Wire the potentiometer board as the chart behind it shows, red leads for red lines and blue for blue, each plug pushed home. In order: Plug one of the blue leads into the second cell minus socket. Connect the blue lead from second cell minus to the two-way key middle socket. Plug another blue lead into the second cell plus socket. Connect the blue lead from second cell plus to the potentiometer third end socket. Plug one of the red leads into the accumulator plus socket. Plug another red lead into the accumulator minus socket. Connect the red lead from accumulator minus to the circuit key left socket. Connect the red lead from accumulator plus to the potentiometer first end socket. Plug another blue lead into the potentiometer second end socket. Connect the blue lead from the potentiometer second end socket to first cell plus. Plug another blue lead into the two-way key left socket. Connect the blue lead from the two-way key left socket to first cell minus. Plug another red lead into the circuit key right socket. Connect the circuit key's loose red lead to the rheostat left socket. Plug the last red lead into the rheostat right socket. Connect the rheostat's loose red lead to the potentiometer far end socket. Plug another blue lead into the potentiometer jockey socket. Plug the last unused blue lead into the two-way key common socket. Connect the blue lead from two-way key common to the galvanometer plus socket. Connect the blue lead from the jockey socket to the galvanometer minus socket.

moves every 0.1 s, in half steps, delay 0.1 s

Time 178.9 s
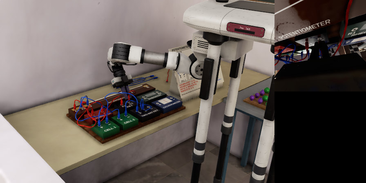C525 R493701659535576446583502556010e487618611

R500526500
hold
hold
R500508500
R500502500502500501512
R500500500
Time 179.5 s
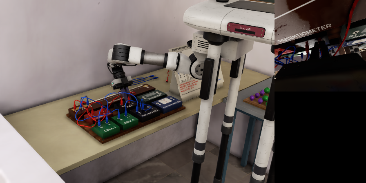C525 R493703659536576445583502556010e487619612

hold
hold
hold
hold
R499496502
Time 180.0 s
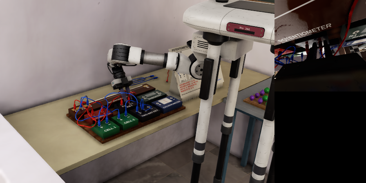C525 R493703659535576445583502556022e487619611

R487476517
R477454532
R472432541
R468418539504500501500
R463414531514498509500
